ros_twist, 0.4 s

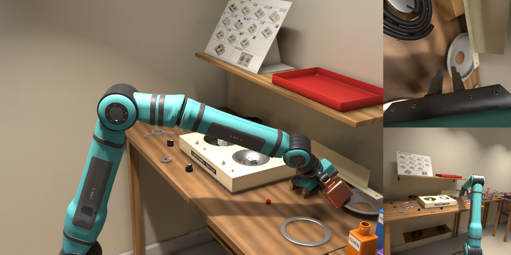R 648 -620 58, 53 -36 -77, 67 -38 64, 21. Base. Camera -606 -1194 826, 67 64 -38, 69 -72 -1

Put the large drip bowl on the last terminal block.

twist: {linear: {x: 0.005, y: -0.008, z: -0.008}, angular: {x: 0.01, y: -0.01, z: -0.02}}
gripper: {position: 0.021}
cmd_vel: {linear: {x: 0.000, y: 0.000}, angular: {z: 0.000}}
